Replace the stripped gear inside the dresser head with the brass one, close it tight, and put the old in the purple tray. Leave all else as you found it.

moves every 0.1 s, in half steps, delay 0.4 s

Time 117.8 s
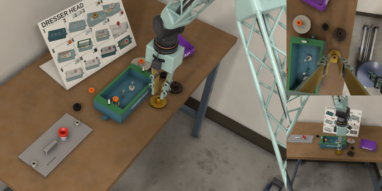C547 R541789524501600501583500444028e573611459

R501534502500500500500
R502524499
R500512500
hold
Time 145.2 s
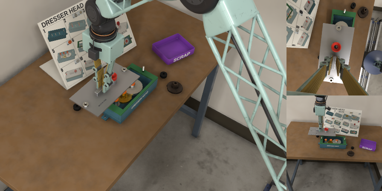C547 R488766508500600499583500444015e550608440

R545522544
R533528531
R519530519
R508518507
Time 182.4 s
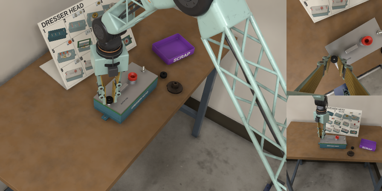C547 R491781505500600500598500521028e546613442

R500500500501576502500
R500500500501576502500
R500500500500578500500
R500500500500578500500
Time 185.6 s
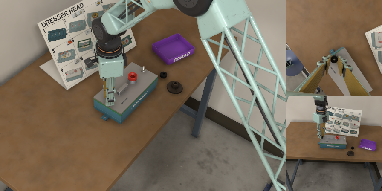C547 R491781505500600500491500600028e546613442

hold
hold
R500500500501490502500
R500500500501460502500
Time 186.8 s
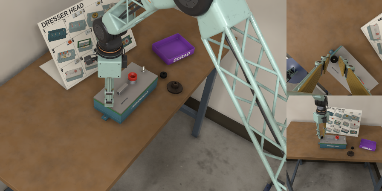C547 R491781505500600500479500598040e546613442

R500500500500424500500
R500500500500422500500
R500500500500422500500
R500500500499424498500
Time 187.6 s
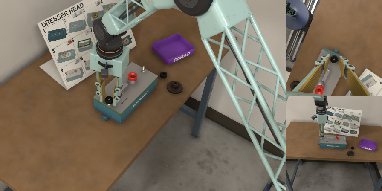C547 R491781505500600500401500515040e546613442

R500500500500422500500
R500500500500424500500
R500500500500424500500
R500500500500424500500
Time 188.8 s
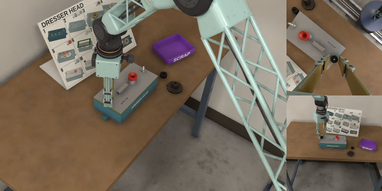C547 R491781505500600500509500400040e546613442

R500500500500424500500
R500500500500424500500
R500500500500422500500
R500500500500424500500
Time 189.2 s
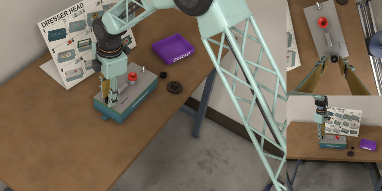C547 R491781505500600500564500424040e546613442

R500500500500424500500
R500500500500424500500
R500500500500426500500
R500500500500450500500
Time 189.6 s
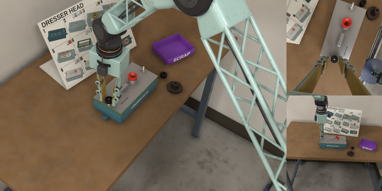C547 R491781505500600500596500474040e546613442

R500500500500482500500
hold
hold
R500500500500500500460
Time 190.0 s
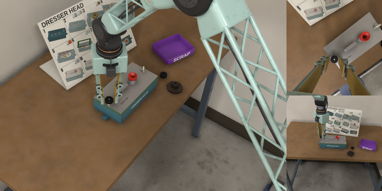C547 R491781505500600500596500529040e546613442

hold
hold
hold
R500500500
hold
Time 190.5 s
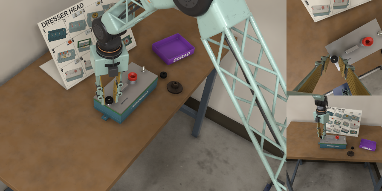C547 R491781505500600500594500533040e546613442

R500500500501512502500
R500500500501542502500
R500500500500568500500
R500500500500576500500
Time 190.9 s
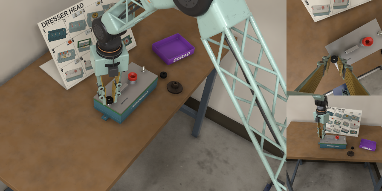C547 R491781505500600500594500533028e546613442

R500500500500574500500
R500500500500574500500
R500500500500576500500
R500500500500576500500
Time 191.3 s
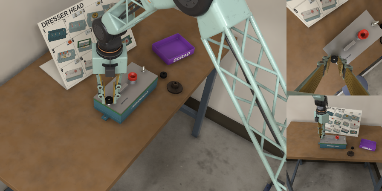C547 R491781505500600500600500496028e546613442

R500500500500574500500
R500500500500574500500
R500500500501576502500
R500500500501576502500
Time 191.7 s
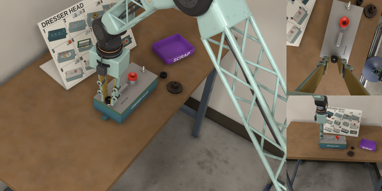C547 R491781505500600500581500441028e546613442

R498500501500574500500
R498500501500574500500
R498500501501576502500
R498500501501576502500
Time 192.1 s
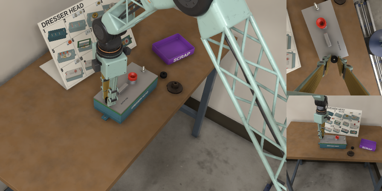C547 R491781505500600500535500406028e546613442

R498500501500574500500
R498500501500574500500
R498500501500576500500
R498500501500576500500
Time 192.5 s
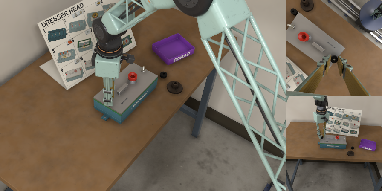C547 R491781505500600500477500403028e546613442

R498500501500574500500
R498500501500574500500
R498500501500576500500
R498500501502576499500
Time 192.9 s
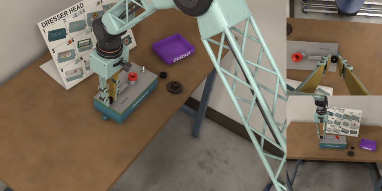C547 R491782505500600500427500432028e546613443

R498500501502574499500
R498500501500574500500
R498500501500576500500
R500500500500576500500
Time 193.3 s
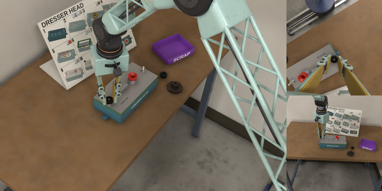C547 R491782504500600500401500484028e546613442

R500500500500576500500
R500500500500576500500
R500500500500564500500
R500500500500536500500
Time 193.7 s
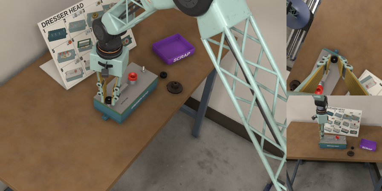C547 R491782504500600500409500541028e546613442

R500500500500490500500
hold
hold
hold
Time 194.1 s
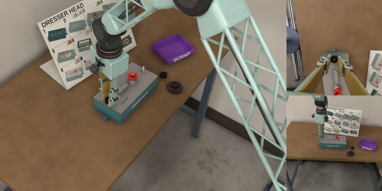C547 R491782505500600500438500579028e546613442

hold
R500500500500496500519
hold
hold
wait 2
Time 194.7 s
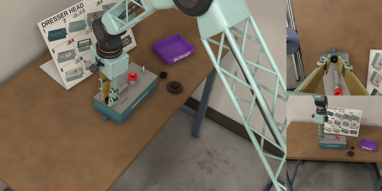C547 R491782505500600500434500575028e546613442

hold
hold
hold
R500480500
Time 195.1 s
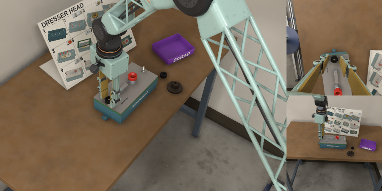C547 R491782505500600500433500574048e546613442

R501462502501496502500
R509456508501468502500
R519464519500440500500
R532472533499430498500
R543476545499430498500
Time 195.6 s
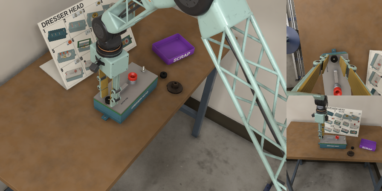C547 R491777505500600500432499573048e548610441

R549484553500432500500
R552490556500432500500
R553494555502432499500
R553500555502434499500
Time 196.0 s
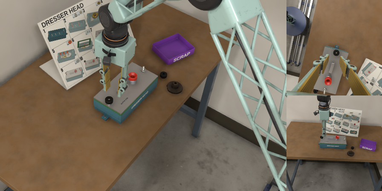C547 R498770511500600500405499531048e554607442

R553500555502434499500
R553502558502432499500
R554506557502430499500
R554508557502430499500
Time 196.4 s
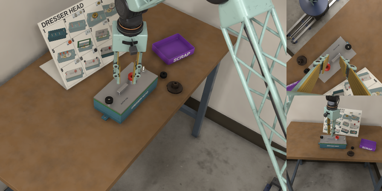C547 R510769523499600500402499480048e561608449

R554510557503432498500
R554514557503432498500
R554516557502430499500
R553518555503430500500
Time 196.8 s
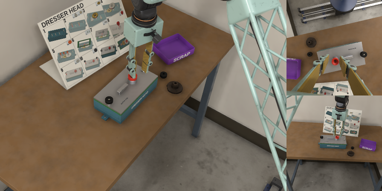C547 R522770536499600499427498432048e568612457

R553522555503432500500
R552526554504432499500
R547536550503430498500
R540540545503430498500
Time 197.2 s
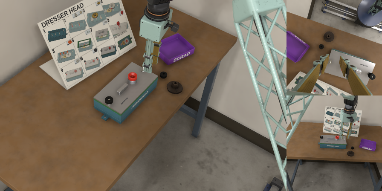C547 R534773549499600499472499404048e574617465

R528544531503432500500
R517550520503438500500
R508550507504464499500
R501546502
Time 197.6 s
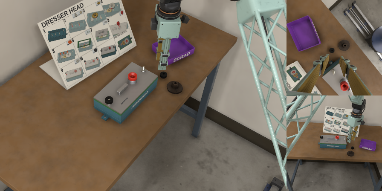C547 R545780560500600499526499403048e579624473

R499524498
hold
R499498498
hold
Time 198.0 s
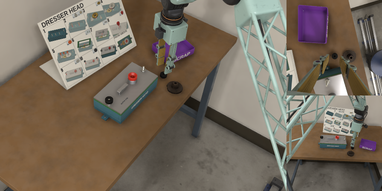C547 R547791562500600499553500415048e579631478

R500506500
R503520500
R504534499
R504536499
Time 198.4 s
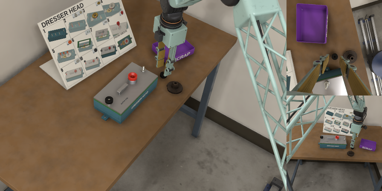C547 R547792562500600500553500415048e579631478

R503526500
R500514500
hold
hold
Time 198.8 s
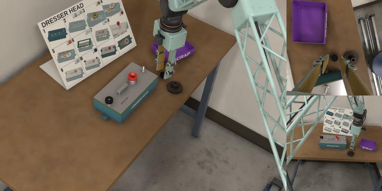C547 R547798562500600500553500415048e579634480

R500500500500502500470
hold
R500500500500500500500
hold
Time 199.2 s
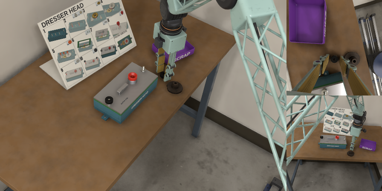C547 R547800562500600500553500415048e578635480

hold
hold
hold
hold
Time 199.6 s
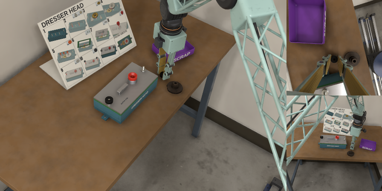C547 R547800562500600500552500415029e578635481

R500494500
R500484500
R496458498
R489432496
R474414489
R459414481
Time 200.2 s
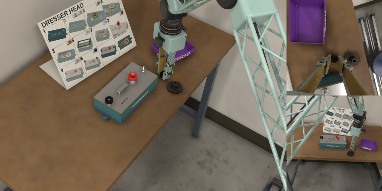C547 R547798562500600500552500415028e579634480

R442426475
R431438474
R431462474
R437484475
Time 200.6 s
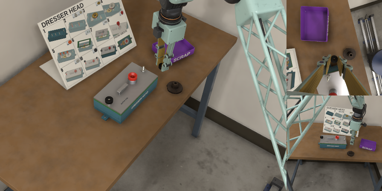C547 R542781560499600501552501415028e578624472

R455510483
R476524491
R490520497
hold
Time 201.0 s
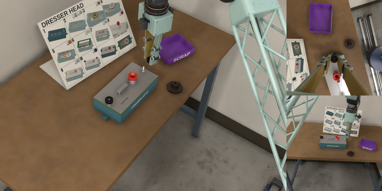C547 R527772554501600501552500415028e570621466

hold
hold
hold
R500504500
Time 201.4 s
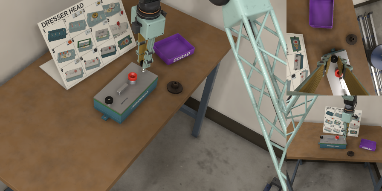C547 R524775553500600500552500415028e568623467

R500506500
R500508500
R500508500
R500510500
R500510500
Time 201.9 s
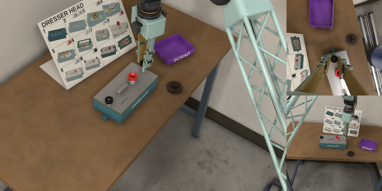C547 R524776553500600500552500415028e568623467

R500510500
R500508500
R500508500
R500508500
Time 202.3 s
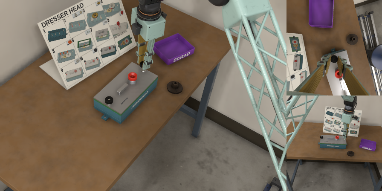C547 R524778553500600500552500415028e568624468

hold
hold
hold
hold
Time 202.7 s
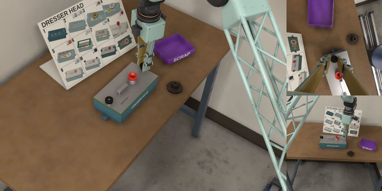C547 R524780553500600500552500415028e567625468

hold
hold
hold
hold
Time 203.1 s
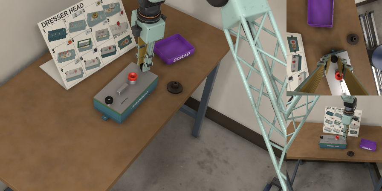C547 R524780553500600500552500415028e567625468

R499500498500534500500
R499500498500568500500
R499500498500578500500
R499500498500580500500
R499500498500580500500
R499500498500578500500
R499500498500578500500
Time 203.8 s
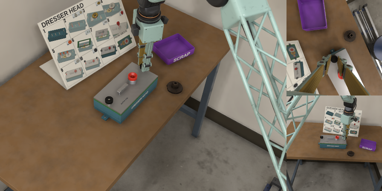C547 R524780553500600500521500402028e567625468

R499500498500580500500
R499500498500580500500
R499500498500580500500
R500500497501580502500
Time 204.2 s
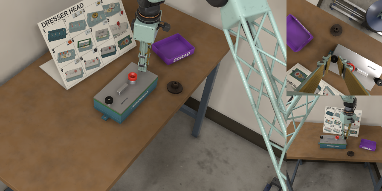C547 R524780553500600500461500408028e567625468

R499502498501580502500
R499502498498578501500
R499502498498578501500
R499502498498580501500
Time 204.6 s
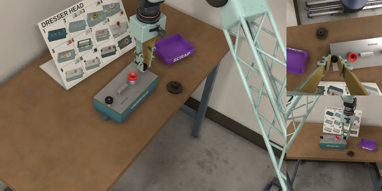C547 R524780553500600500415500447028e567625468

R499502498498580501500
R499502498498580501500
R499502498500580500500
R499502498498580501500
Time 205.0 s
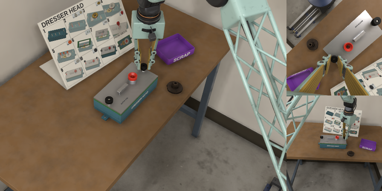C547 R524780553500600501400500506028e567625468

R499502498500578503500
R499502498501578502500
R499502498500580500500
R499502498501580502500
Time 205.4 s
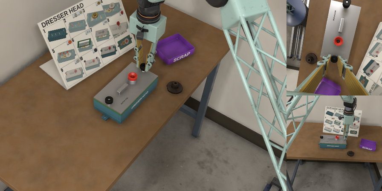C547 R524780553501600500422500562028e567625468

R499502498501578502500
R499502498498578501500
R499502498498580501500
R499502498501580502500
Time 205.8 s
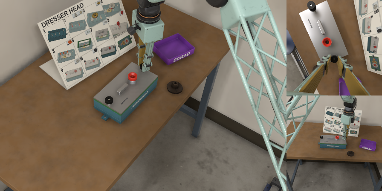C547 R524780553501600500472500596028e567625468

R499502498501580502500
R499502498498564501511
R499502498500530500500
hold
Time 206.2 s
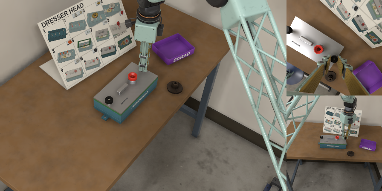C547 R524780553500600500533500594028e567625468

R500500500501500502500
R501500502498486501500
R500500500500454500500
R498500501500430500500
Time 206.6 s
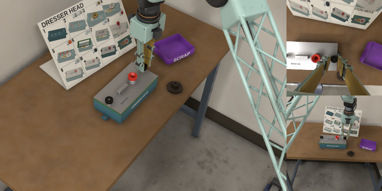C547 R524781553501600500564500576040e567625468

R500498500500422500500
R500500500500422500500
R500500500500422500500
R500500500500422500500
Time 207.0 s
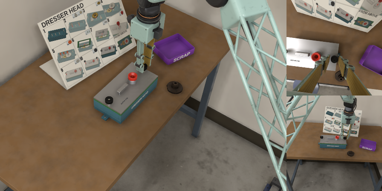C547 R524781553500600500545500589040e567625468

R500500500500424500500
R500500500500424500500
R500500500500422500500
R500500500500422500500
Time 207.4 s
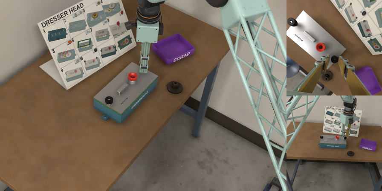C547 R524780553500600500485500599040e567625468

R500500500500424500500
R500500500500424500500
R500500500500422500500
R500500500500424500500
